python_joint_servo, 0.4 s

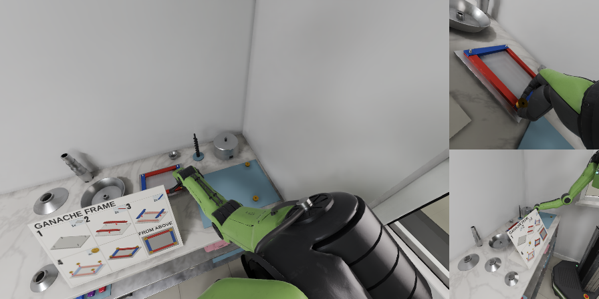R joints 26 1 50 -39 1, 619 -165 40, 0 0 -100, 100 -2 0, 11, tips 13 29 124, 17 65 126, 7 44 70, -10 41 63. Torso joints 942. Base. Head -38 48. Camera 113 -49 836, 53 -41 -74, -62 -79 0
arm.servo_j([0.455, 0.014, 0.870, -0.679, 0.020])
arm.gripper.move(0.011)
arm.move_thumb(0.013, 0.029, 0.124)
arm.move_index(0.017, 0.065, 0.126)
arm.move_middle(0.007, 0.044, 0.070)
arm.move_ring(-0.010, 0.041, 0.063)
torso.move(0.942)
base.move(0.000, 0.000, 0.000)
head.move(-0.663, 0.839)

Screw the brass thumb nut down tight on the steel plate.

arm.servo_j([0.455, 0.014, 0.872, -0.681, 0.021])
arm.gripper.move(0.018)
arm.move_thumb(0.017, 0.023, 0.124)
arm.move_index(0.014, 0.070, 0.126)
arm.move_ring(-0.010, 0.041, 0.062)
